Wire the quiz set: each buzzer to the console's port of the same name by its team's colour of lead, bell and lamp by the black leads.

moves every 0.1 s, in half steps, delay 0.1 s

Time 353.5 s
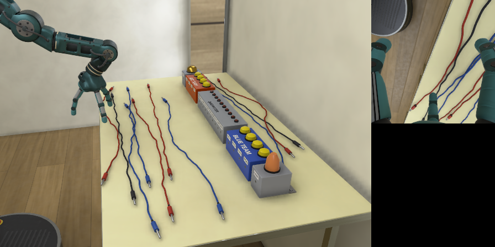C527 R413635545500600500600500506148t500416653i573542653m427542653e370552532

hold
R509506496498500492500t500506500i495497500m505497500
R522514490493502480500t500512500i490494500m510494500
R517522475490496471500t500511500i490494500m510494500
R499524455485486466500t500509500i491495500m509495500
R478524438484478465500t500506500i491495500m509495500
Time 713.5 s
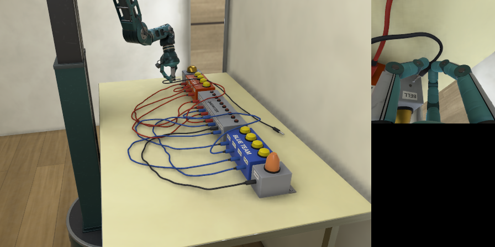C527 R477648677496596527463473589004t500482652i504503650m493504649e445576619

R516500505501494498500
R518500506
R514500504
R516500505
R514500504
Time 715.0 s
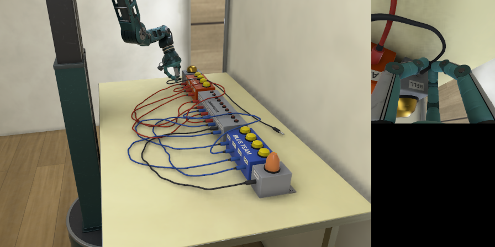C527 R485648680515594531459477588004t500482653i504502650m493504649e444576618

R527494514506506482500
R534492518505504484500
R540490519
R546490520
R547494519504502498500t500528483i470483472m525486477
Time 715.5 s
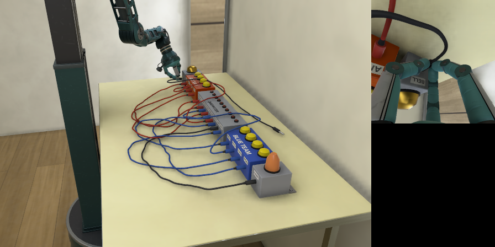C527 R486647680524592531460480589000t500488650i509505652m498501646e442576619

R540498519503500502500t500521488i470482474m518490485
R534504518t500517491i470483476m512493490
R523506516503500499500i470482476
R512508512
R500512504t500514492i475485481m508495493
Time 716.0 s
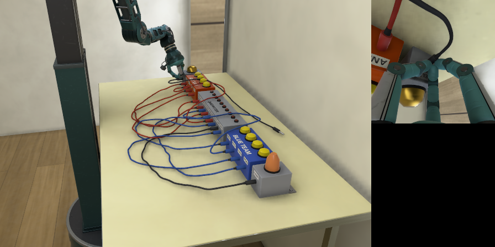C527 R490646681522592531461479589000t500489649i510506653m501500645e444576620

R492512502t500510495i479488486m504498497
R486514501t500506498i484491491m499501501
R486514501t500502500i490494495m495503503
Rt500501500i493496496m494504503
Rt500503499i493496495m497502501
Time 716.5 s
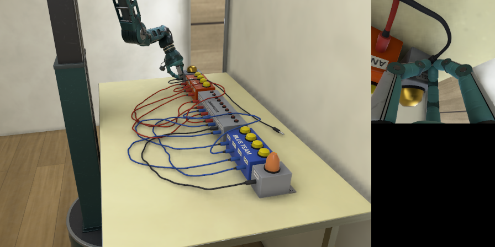C527 R489646681524592532460479589002t500486651i508505652m496502648e443576619

Rt500505498i492495495m499500500
Rt500506498m501500500
R498506499499498502500t500503499i497498497m498501501
R500502500t500497500i505503499m491505503
R496502500497490501500t500493501i511506500m487507504
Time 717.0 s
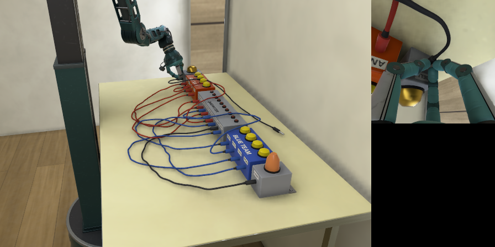C527 R489646681524592532460479589004t500486651i508505651m494503648e443576618

R489506496496480502500t500492502i511506502m486508505
R488506493495476504500t500493502m487508504
R486506492494476506500t500496501
R486506492494476506500t500499500i501501500m498501500
R485508491494474506500t500501500m501499500
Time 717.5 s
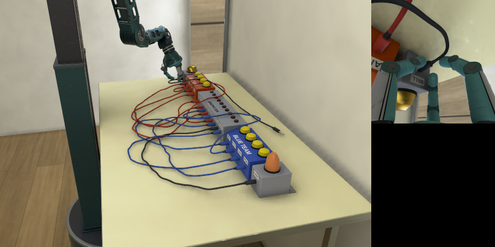C527 R485647679514594532443481580029t500477653i518511653m479512653e442577615

R485508491493474503500
R486506492493478503500m502499500
R490504494496486502500t500501500
Ri502501501
hold
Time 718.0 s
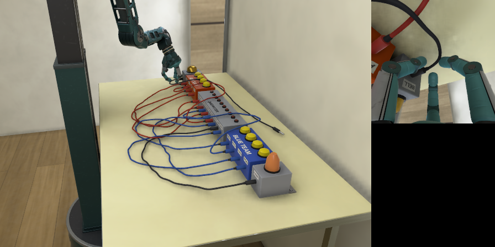C527 R482649678507595530432483571026t500478653i518510652m481511653e441578613

hold
Rt500505500i496498500m505497500
hold
Rt500506500i495497500
Rt500506500i495497500m505497500
Rt500505500i494497499m505497500
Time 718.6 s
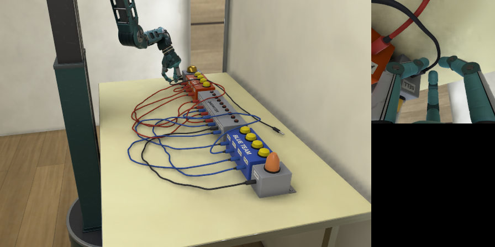C527 R482649678507595530432483571018t500484653i517510653m486508653e441578613

Rt500506500i493496499m505497500
Rt500506500i495497499m505497500
Rt500506499i497498498m505497499
Rt500507499m506497499
Rt500502499m507496499
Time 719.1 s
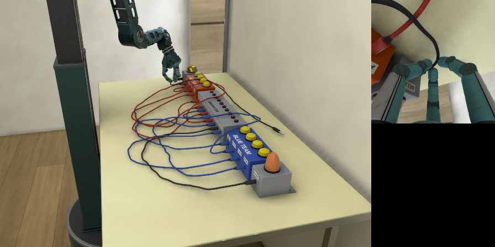C527 R482649677507595530432483571010t500489654i516509655m491505654e441578613

hold
Rt500505498i495497498m505497498
Rt500517491i481489489m518490487
Rt500528483i469482478m530483474
Rt500534476i462478467m538478462
